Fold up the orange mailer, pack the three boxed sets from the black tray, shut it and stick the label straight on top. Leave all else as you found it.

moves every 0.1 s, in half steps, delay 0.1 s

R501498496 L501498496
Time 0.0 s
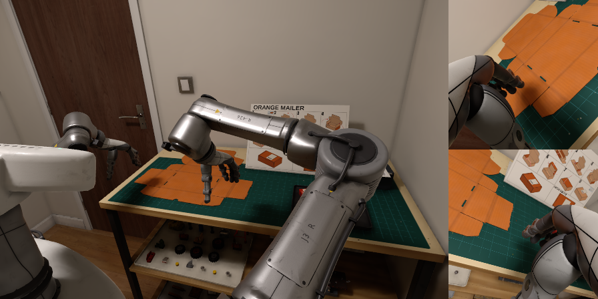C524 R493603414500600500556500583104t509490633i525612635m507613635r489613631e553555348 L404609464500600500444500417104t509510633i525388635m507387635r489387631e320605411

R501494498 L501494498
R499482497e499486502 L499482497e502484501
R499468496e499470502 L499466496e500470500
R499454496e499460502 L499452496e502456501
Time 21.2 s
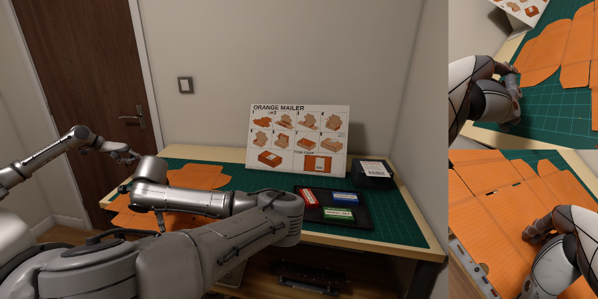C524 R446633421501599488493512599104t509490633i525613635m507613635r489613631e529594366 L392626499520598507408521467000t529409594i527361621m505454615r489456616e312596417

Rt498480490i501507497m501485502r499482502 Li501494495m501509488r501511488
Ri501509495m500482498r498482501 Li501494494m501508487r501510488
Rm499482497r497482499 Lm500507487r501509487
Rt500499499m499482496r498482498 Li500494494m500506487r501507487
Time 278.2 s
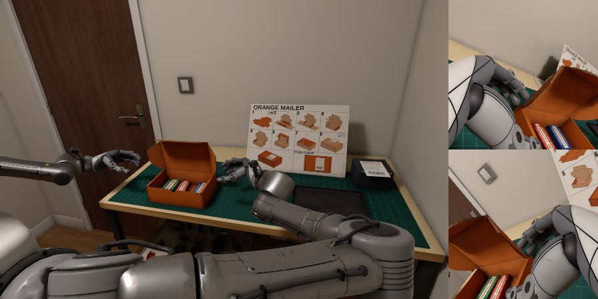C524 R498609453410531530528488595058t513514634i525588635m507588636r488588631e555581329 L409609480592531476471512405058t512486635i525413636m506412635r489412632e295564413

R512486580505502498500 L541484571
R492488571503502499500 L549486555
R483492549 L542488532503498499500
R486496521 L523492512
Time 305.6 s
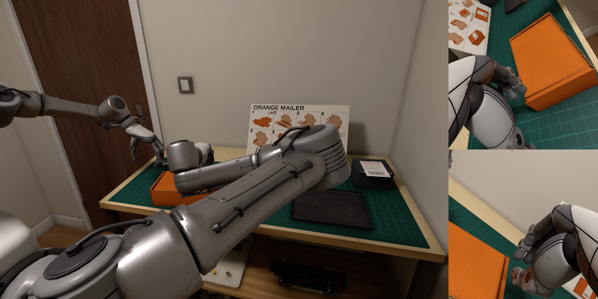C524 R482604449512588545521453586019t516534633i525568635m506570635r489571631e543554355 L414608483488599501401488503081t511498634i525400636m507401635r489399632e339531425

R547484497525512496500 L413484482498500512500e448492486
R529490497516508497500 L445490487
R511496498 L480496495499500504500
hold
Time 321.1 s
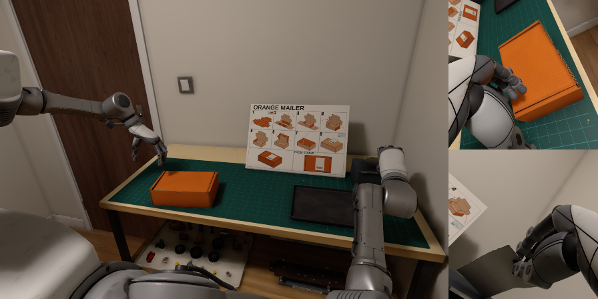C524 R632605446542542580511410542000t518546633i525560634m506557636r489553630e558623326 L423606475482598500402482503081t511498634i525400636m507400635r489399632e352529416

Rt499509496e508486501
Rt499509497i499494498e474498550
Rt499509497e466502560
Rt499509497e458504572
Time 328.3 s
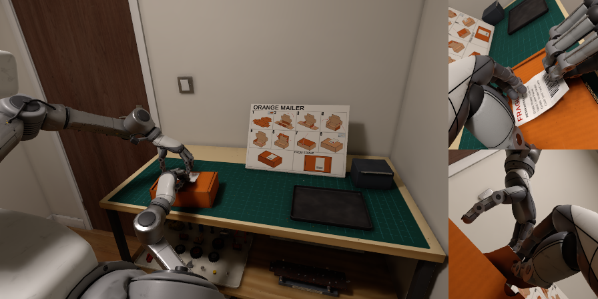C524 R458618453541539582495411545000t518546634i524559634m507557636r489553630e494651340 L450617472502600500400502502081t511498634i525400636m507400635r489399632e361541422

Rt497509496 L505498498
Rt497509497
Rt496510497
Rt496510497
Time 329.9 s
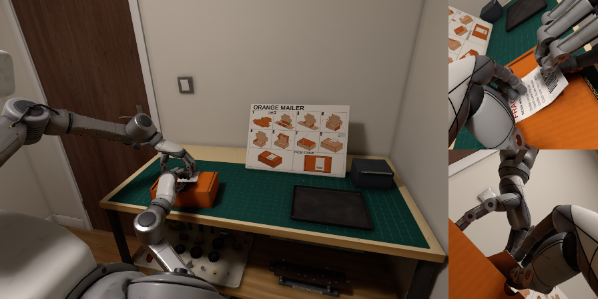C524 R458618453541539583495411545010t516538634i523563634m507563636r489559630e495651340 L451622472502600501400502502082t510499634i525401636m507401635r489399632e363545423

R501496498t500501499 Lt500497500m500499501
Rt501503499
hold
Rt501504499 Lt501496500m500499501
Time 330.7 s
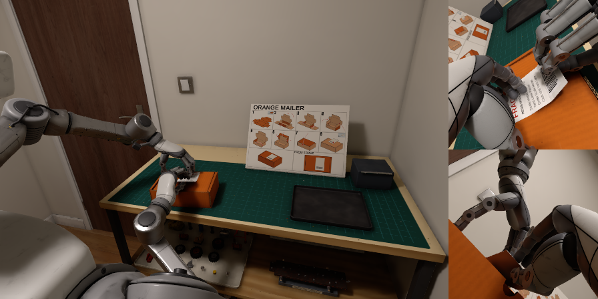C524 R458618453541539583495411545007t517539633i523561634m507563636r489559630e495651340 L450622472502600501400502502083t511499633i525400636m507401635r489399632e362545423

R500498500 Lt501495501
hold
R500498500496500501500t501503500e500496506
R501496503482500502500e499490516 L497528497497502501500t501494501m499497502
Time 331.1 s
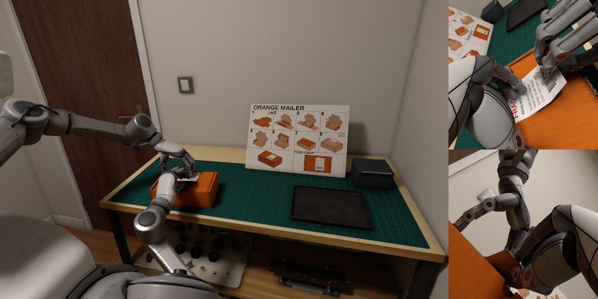C524 R458618453541540582495411546006t517540633i523561634m507563636r489559630e495651340 L451622472503600501400503502083t510499634i525400636m507401635r489399632e362545423

R502496505471500505500e499482527 Lm499497501
R502496507466500505500e500476536
R502496507464500506500e500472542 Lt501494501
R502496507464500506500t500499500e503468547 Lt501493501
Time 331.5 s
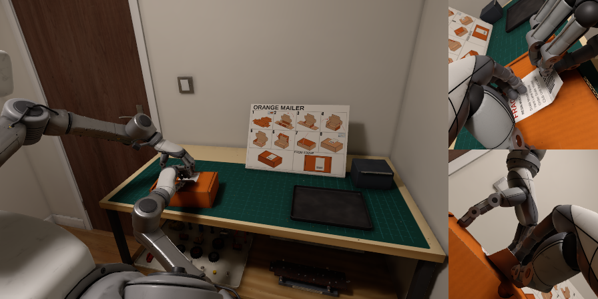C524 R458618454539559571498424565003t517543633i523561634m507563636r489559630e495647347 L450622472502600501400502503082t511499634i525400636m506401635r489399632e363545423

R502496507464500506500e504464548 L499528497
R502498507465502505500e504460550
R501498509465502505500t500498500e506456551
R501498509466500507500e506454549
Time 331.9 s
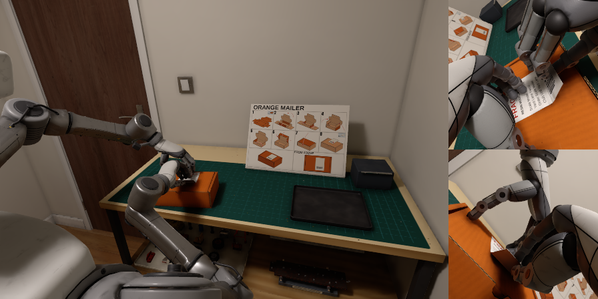C524 R458618455537576553501443582005t517541633i523561634m507563636r489559630e496638357 L450622472502600501400502503082t511499634i525400636m506401635r489399632e363545423

R502498507468500506500t500498500e508456543 Lm500497502
R501500498475500504500e508466532 Lt501492501
R501498492484500503500e508478520
R500496487493500502500t500500501e509486510
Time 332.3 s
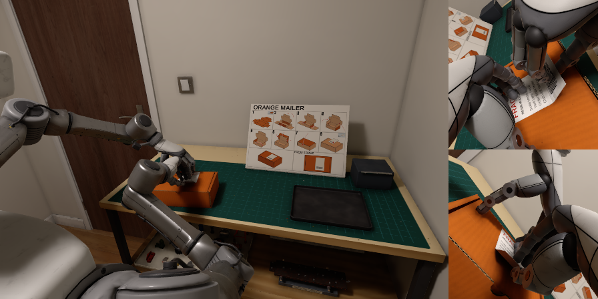C524 R458619454534586539502458591007t517539633i523561634m507563636r489559630e498631364 L450622472502600501400502503082t511498634i525400636m506400635r489399632e362545423

R500498487t500498501i501501501m500502500r500504501e511490506
Ri501502501r500505501
Ri501503501r500505501 Lt501492500
R502500501t500498500m499500500r500503500
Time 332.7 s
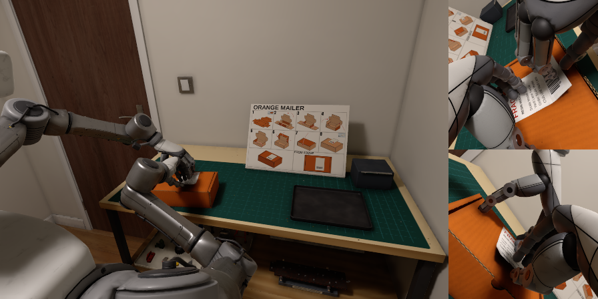C524 R458618452534586538502459591010t516538634i524563635m507565636r489564631e500630365 L450622472502600501400502503082t511498634i525400636m506400635r489399632e362545423

hold
hold
hold
R504502501 Lt501491501m500497501
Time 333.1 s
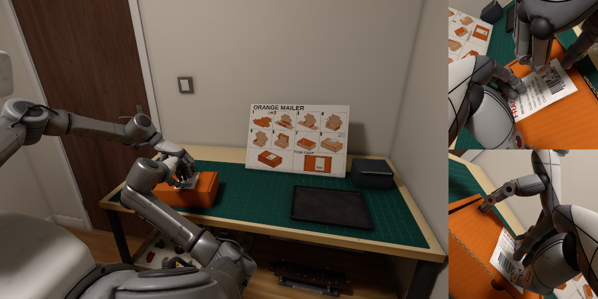C524 R458618452534586538502459591012t516536634i524564636m506565636r489565631e500630365 L450622472503600501400503503082t511498633i525400636m506400635r489399632e362545423

R503502503
hold
hold
R501500496 L499528496497500501500
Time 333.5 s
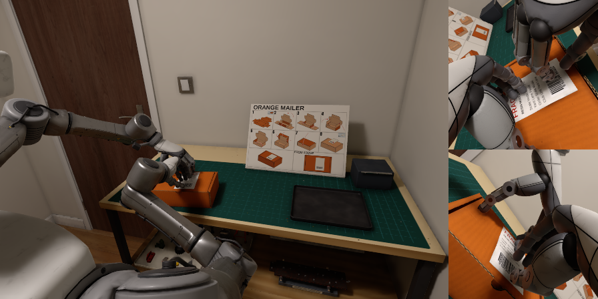C524 R458618453534586538502459591012t516536634i524564636m506564636r489565631e500630365 L450622472502600501400502503082t511498633i525400636m506400635r489399632e362545423

R499492478t499496500i500504500m500504500r500504500 L501520496497500508500
R497484459t499493500i500507500m500507500r500507500 L503512497497500514500
R502476446499500502500t498490500i500510500m500510500r500510500 L504504495499500516500t501494501
R512474441499498504500t498489500i500511500m500511500r500511500 L504496495498500518500t499504500m500497502
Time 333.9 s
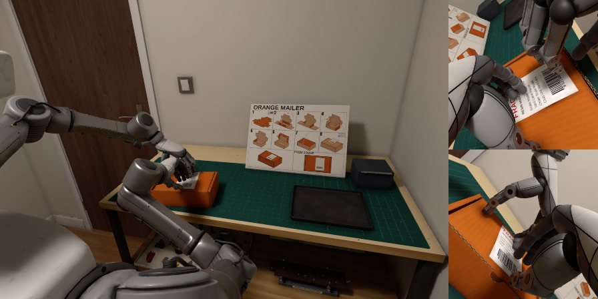C524 R458616445533586538502459591025t515530634i525571635m506571636r489572631e499632363 L451621472497600501400497503073t512490634i525400636m506400635r489399632e366542423

R541472444500494511500t498489500i500512500m500512500r500511500e536514476 L504490495499500521500t499507500
R573472449501492515500t498489500i500512500m500512500r500511500e576508471 L504486495500500519500t499507499
R589472451500490519500t498489500i500511500m500511500r500511500e597500466 L503486491499500515500
R589470451500490519500t498489500i500511500m500511500r500511500e588504459 L501486485500500511500
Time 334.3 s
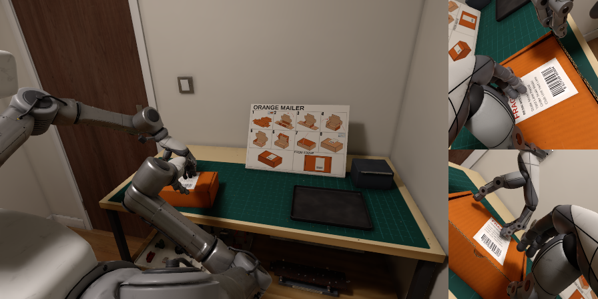C524 R470610435522589540501459591053t513517634i525585636m506586636r488585631e513634357 L451619472486599500401485503082t511497634i525400636m506398637r489399632e372537422

R587470450502490520500t498489500i500511500m500511500r500512500e575512450 L498490480t500501500m500502499
R587472452502490520500t499492500e566514445 L496492480
R588472454500490519500 L495496479m500502499
R583474457500490517500 L496498480
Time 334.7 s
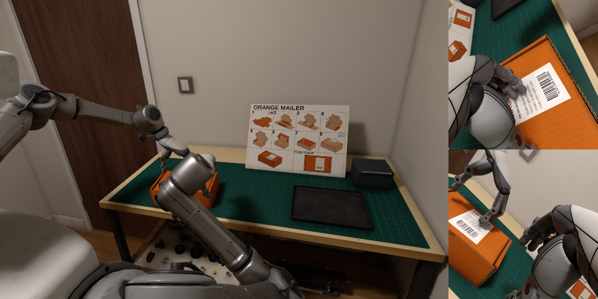C524 R487604425505591542499458591074t511506634i525596636m506596636r488597631e527637346 L450617468483599501401483503082t511498634i525400636m506400636r489399632e371533420

R552484472500494511500 L495506473
L494514468
L495520477
L497522490
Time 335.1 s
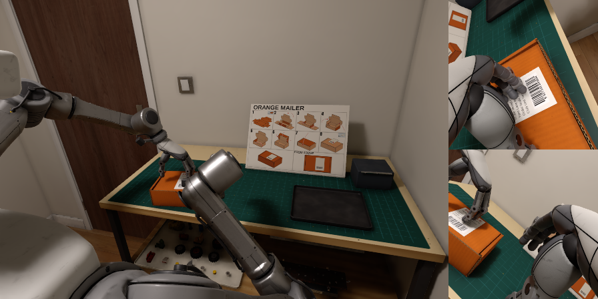C524 R494602422500591542499458591075t511506634i525596636m506596636r488597631e532637341 L450620463483599501401483503081t511498634i525400636m506400635r489399632e369532420

L497518497
L497514497
L496500494
L495488490
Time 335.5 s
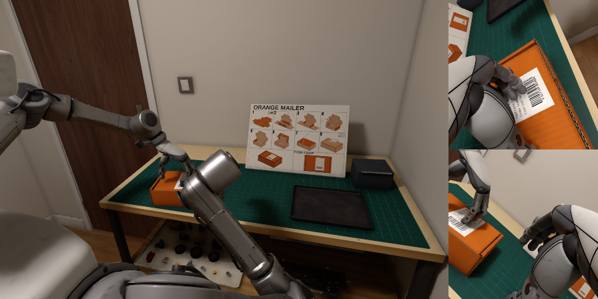C524 R494603422500591542499458591075t511506634i525596636m506596636r488597631e531637341 L450620462485599501401485503081t511498634i525401636m506401635r489399632e368533420

L494486475m501499501
R499496496502500501500 L493488459
L492500455
L494510464
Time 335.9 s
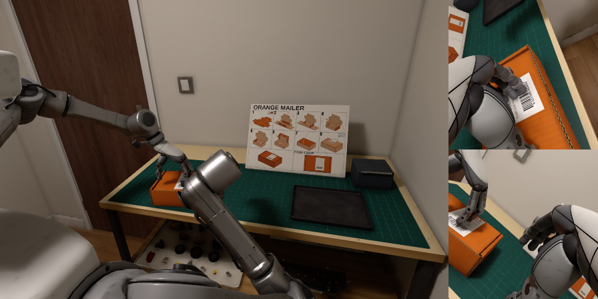C524 R494602422500590543499457590075t511506634i525596636m506596636r488597631e531638341 L448618456483599501401483503082t511498634i525400636m507400636r489399632e365528418

L496520482
L498520493
L499518497
hold
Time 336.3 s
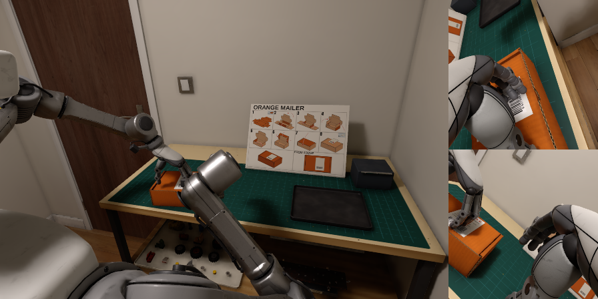C524 R494602422500590543499457590075t511506634i525596636m506596636r488597631e531638341 L448620454485599502401485503080t511498634i525401636m506402635r489399632e364529418

Lm500498501
hold
Lm500497501
hold
Li501498500
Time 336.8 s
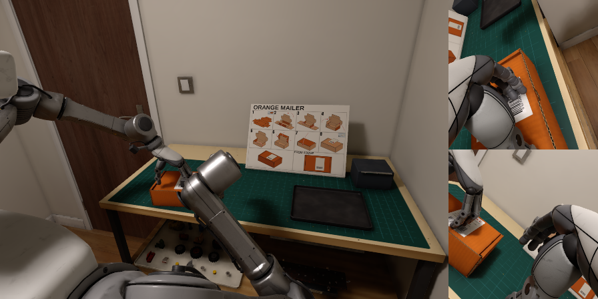C524 R494602422500590543499457590075t511506634i525596636m506596636r488597631e531638341 L448620454486599501401486503080t511498634i525401636m506402635r489399632e364529418

Lm500496502
R498498499
hold
Lm500495502
Li500498499
Lm500494502
hold
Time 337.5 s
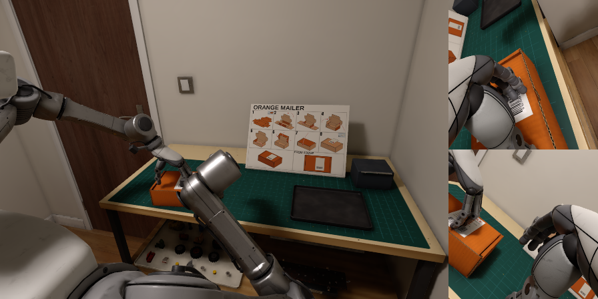C524 R494602422500590543499457590075t511506634i525596636m506596636r488597631e531638341 L448620454486599502401486503081t511498634i525400635m506402635r489399632e364529418

L494494498i500500501
L492458499498498506500i500501501m500493502
L473434505499492502500
L439434511501482496500i500501500m500502499
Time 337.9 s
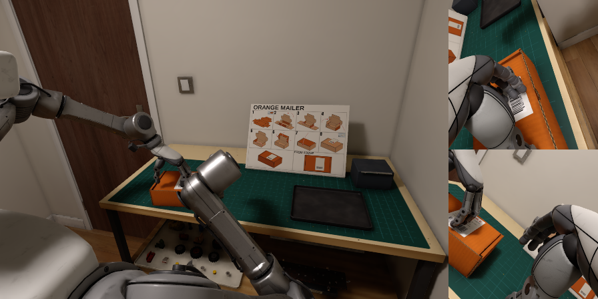C524 R494603422500591542499458591075t511506634i525596636m506596636r488597631e531638341 L447615454484599501401484502084t511498634i525400636m506396637r489399632e361524416

L409452517501474492500m500504499
L397464523501470490500m500504499e402496470
L393472526501468490500
L394474525502468488500e402512464
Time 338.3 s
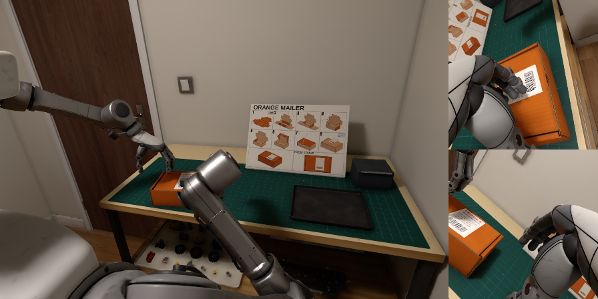C524 R493602422500590543499457590075t511506634i525596636m506596636r488597631e531638341 L428606458491600500402491482082t511498634i525400636m506399636r489399632e341521408

L397472523502468488500e404518460
L395474523501468490500
L418480518501476492500
L461490508501488496500
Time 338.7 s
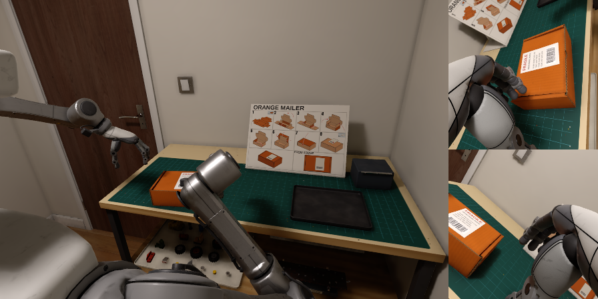C524 R493602422500590543499457590075t511506634i525596636m506596636r488597631e531638341 L406600464500600500409500460082t511498634i525400636m506400636r489399632e322523399

hold
L505498498
hold
hold
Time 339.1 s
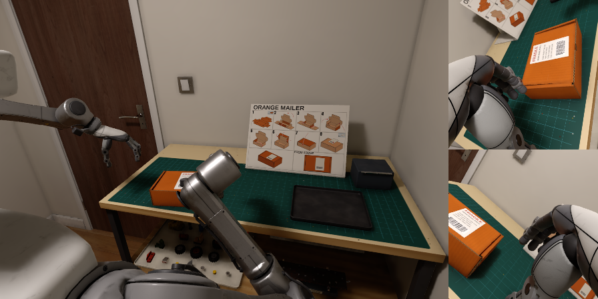C524 R494602422500591542499458591075t511506634i525596636m506596636r488597631e531638341 L404600465500600500410501457082t511498634i525400636m506400636r489399632e321523398

hold
hold
hold
hold
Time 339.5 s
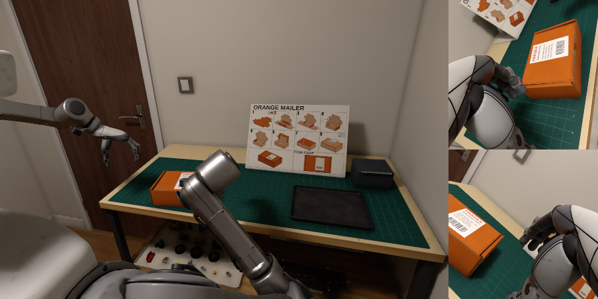C524 R493602422500591543499457591075t511506634i525596636m506596636r488597631e531637341 L404600465500600500410501457082t511498634i525400636m506400636r489399632e321523398

hold
hold
hold
hold
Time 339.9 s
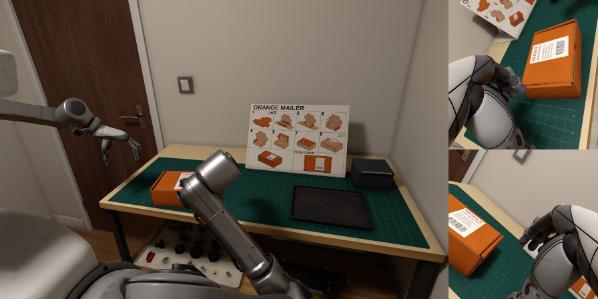C524 R493602422500591543499457590075t511506634i525596636m506596636r488597631e531637341 L404600465500600500410501457082t511498634i525400636m506400636r489399632e321523398

hold
hold
hold
hold
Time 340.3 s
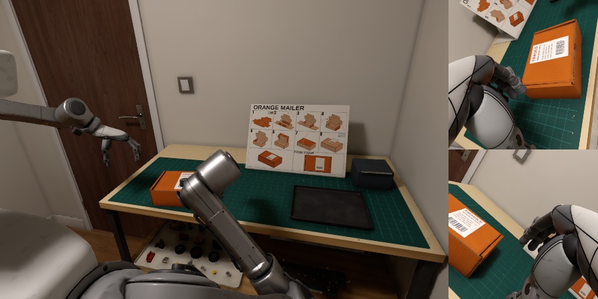C524 R493602422500590543499457590075t511506634i525596636m506596636r488597631e531637341 L404600465500600500410501457082t511498634i525400636m506400636r489399632e321523398

done
